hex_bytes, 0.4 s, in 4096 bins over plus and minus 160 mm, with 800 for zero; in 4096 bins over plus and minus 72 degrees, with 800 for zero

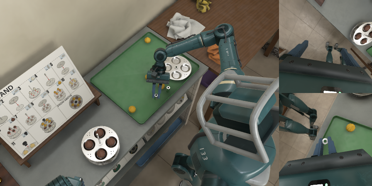R 77 1201 709, -8 79 -61, -99 -2 11, 16. L -225 988 164, 0 100 0, 28 0 96, 110. Base. Camera 1292, -1 86 52, 100 1 0

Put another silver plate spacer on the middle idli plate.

BBCAB785377780B8B4FF4800800800800800800000800800800
